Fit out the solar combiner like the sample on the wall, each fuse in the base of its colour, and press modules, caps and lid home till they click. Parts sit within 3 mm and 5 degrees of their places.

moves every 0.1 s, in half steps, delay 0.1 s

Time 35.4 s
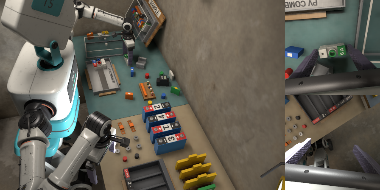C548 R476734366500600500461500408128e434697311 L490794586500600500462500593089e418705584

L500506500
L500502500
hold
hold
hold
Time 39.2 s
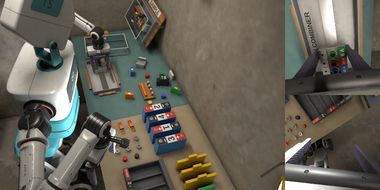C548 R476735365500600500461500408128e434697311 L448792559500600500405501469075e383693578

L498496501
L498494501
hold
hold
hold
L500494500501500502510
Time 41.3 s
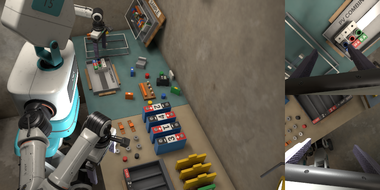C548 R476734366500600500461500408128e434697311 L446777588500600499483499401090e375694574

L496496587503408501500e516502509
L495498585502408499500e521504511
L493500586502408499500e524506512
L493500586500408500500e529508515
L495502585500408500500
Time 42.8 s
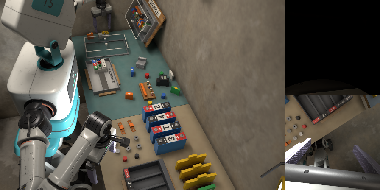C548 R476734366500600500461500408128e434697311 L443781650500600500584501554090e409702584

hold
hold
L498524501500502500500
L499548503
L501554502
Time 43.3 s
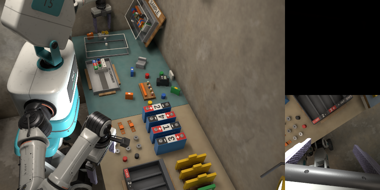C548 R476734366500600500461500408128e434697311 L443785650500600500584500555090e410703584

L500548500
L500532500
L500516500500500500476
L500506500
hold
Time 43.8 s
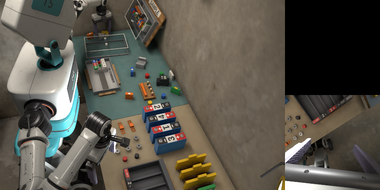C548 R476734366500600500461500408128e434697311 L443794650500600500584500555090e414705584

hold
hold
hold
L502498499
L500486500
L499468498500502500500
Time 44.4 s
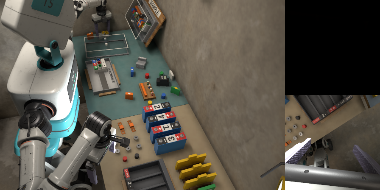C548 R476734366500600500461500408128e434697311 L443794650500600500584500554075e413705584

L501444491500508500500
L501426480500518500500
L502422461500538500500
L506428440500560500500e424484490
L507446421500578500500
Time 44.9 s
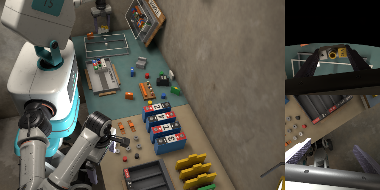C548 R476734366500600500461500408128e434697311 L443777644500600501594500534075e397699583

L507464410498588501500
L507482404496594501500
L508494401496596501500
L510500400496596501500e457496482
L510502400496596501500e464498484
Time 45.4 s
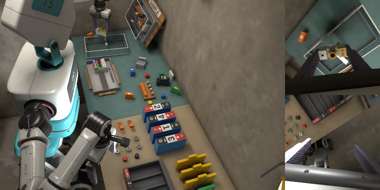C548 R476734366500600500461500408128e434697311 L445769619500600502587501451075e381696578

L510504400496596501500e469502486
L509506398496598501500
L510508400496598501500
L508510401498596501500
L508508401498594501500e494502496
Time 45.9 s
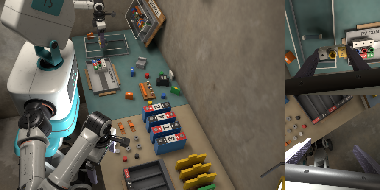C548 R476734366500600500461500408128e434697311 L447770592500600501513501401075e374695574

L508508401498594501500e497506499
L509508403496596501500e506506504
L509508403496596501500
L507508405498592501500
L508512412498588501500
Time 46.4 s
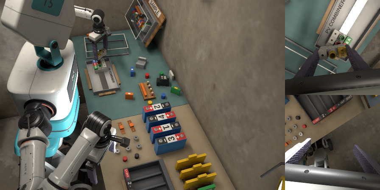C548 R476734366500600500461500408128e434697311 L449773565500600501429500430075e377695576

L506526431498568501500e527506516
L504542454497546499500
L502556476499524498500
L499560492
L500544500
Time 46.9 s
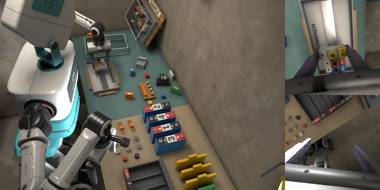C548 R476734366500600500461500408128e435697311 L450784551500600500405500470075e384696579

L501524502
L500510500
hold
hold
hold
L500502506
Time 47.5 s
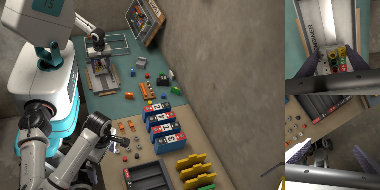C548 R476734366500600500461500408128e435697311 L450789551500600500405500470075e386696580

L499504509500498500500
L498510507
L499514503
L500518500
L498522501
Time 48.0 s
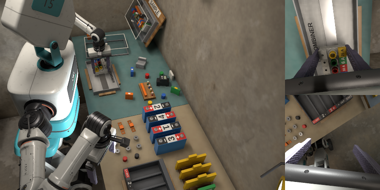C548 R476734366500600500461500408128e435697311 L450791552500600500405500469075e386695580

L499526503
L499532503
L499528503
L499524503
L499510503
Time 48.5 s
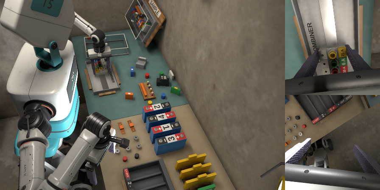C548 R476735365500600500461500408128e434697311 L450792552500600501405500469075e387695580

L498498501e495504498
L498494501e495504498
Le499500498
hold
hold
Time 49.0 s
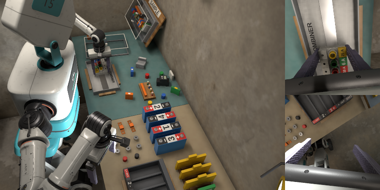C548 R476734366500600500461500408128e435697311 L450792552500600500405500469075e386696580

L498494501500500500510
hold
hold
hold
L502496499
L502488499
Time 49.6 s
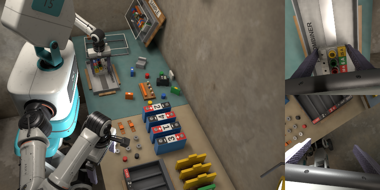C548 R476734366500600500461500408128e434697311 L450791552500600500405500469085e386696580

L502472499
L510454498
L526444497501502502505
L553456493501506502500
L578472490500508500500
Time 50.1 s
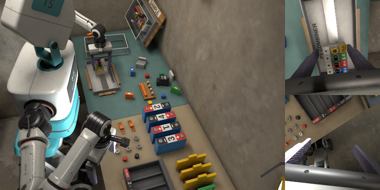C548 R476734366500600500461500408128e434697311 L454780552500600501405500470085e390697581

L595486486498508501500
L603496483500508500500
L604502482500510500500
L605502484500510500500
L605502484499508498500e603514491
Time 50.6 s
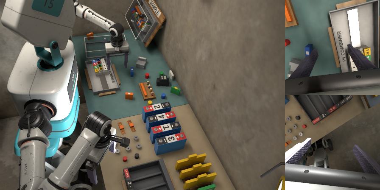C548 R476734366500600500461500408128e434697311 L481778547499600500402499478090e420704584

L605502484501510497500
L606500486501510497500
L603502485499510498500
L605502484501510497500
L606502486501508497500
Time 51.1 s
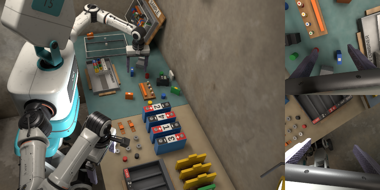C548 R476734366500600500461500408128e434697311 L511778543499600499401499488090e447708576

L606502486501508497500
L604502487501510497500
L600500486501510497500e575496438
L590500490501508497500
L566500495501506497500
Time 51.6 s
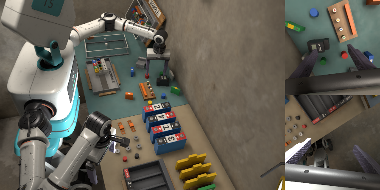C548 R476735366500600500461500408128e435697311 L539779538499600500400499496090e469708559

L540502498
L520500501
hold
L501500502
hold
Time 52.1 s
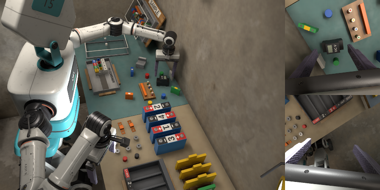C548 R476734366500600500461500408128e435697311 L546779537499600500400499498090e473709554

hold
hold
L498530501
L498560501
L498568501
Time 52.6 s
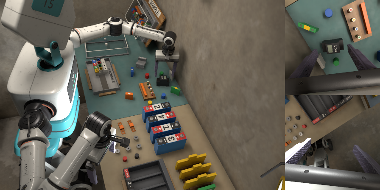C548 R476734366500600500461500408128e435697311 L546783538500600500400500498090e473712554

L500556500
L500536500
L500520500
hold
L500502500
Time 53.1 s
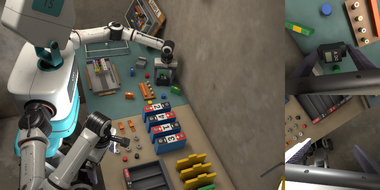C548 R476734366500600500461500408128e435697311 L546794538500600500400500498090e473716553

L500500500500500500476
hold
hold
hold
L500498500
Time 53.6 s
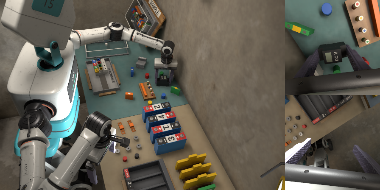C548 R476734366500600500461500408128e435697311 L546794538500600500400500498075e473716553

L500488500
L498472501
L484454502500498500500
L463444503500496500500e469472542
L436452505500494500500e448472560
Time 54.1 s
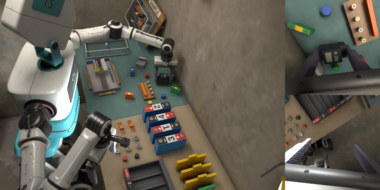C548 R476734366500600500461500408128e434697311 L543787538500600500400500497075e470712558

L413466507500490500500e433480568
L398480506499490503500e426490564
L393486506499490503500e423492556
L391492506499488503500e415488553
L392492508499488503500
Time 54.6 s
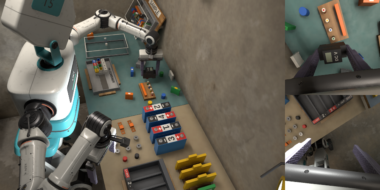C548 R476734366500600500461500408128e434697311 L518780540501600501401501488075e448708575

L394490508499488503500
L393492506499488503500
L393492506499488503500
L394492508499490503500
L398492508499490503500
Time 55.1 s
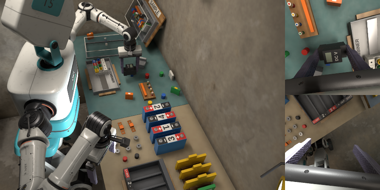C548 R476734366500600500461500408128e434697311 L489777542501600501403501477075e423704584

L410494506499490503500
L436496505499494503500
L463498503498496501500
L483498500
hold
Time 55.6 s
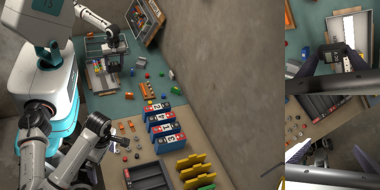C548 R476734366500600500461500408128e434697311 L471776543501600500404500471075e408701584

L500500500501500502500
hold
hold
B499500500
B490500502
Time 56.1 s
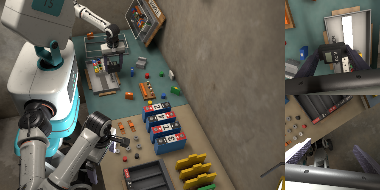C548 R476734366500600500461500408128e434697311 L470776543500600500404500471075e408701584

B476500504
B465500505
B464500505
B474500504
hold
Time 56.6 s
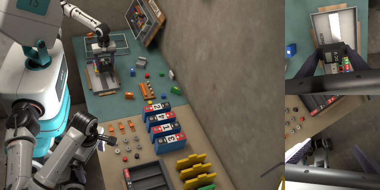C548 R462734367500600500462500408128e421697311 L454776544500600500405500469075e390701584

hold
hold
hold
hold
hold
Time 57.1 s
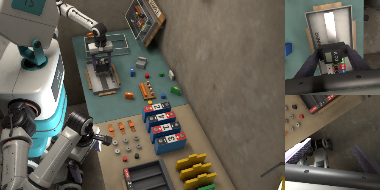C548 R462734367500600500462500407128e421697311 L453776544500600500405500469075e391701584

L500512500
L498528501
L498544501
L499554498
L500544500
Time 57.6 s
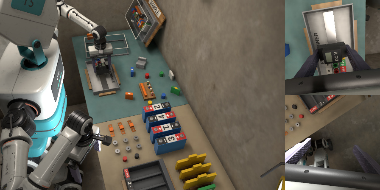C548 R462734367500600500462500407128e421697311 L453783544500600500405500469075e392702584

L500528500
L500512500
hold
hold
L498500505
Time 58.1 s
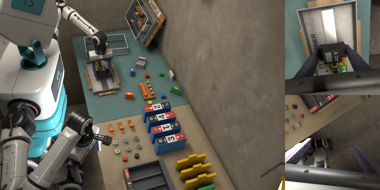C548 R462734367500600500462500407128e421697311 L453789544500600500405500469075e393702584

L495504508
L496508506
L499512503
L500518500
L500522500
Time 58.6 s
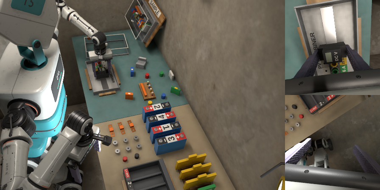C548 R462734367500600500462500407128e421697311 L452791545500600500405500469075e392702584

L500528500
L498532501
L498530501
L498524501
L498512501
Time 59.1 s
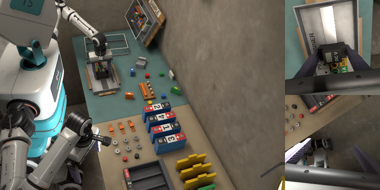C548 R462735366500600500462500407128e421697311 L453792545500600500405500469075e393702584

L498498501
L498494501
hold
hold
hold
L500494500500500500510
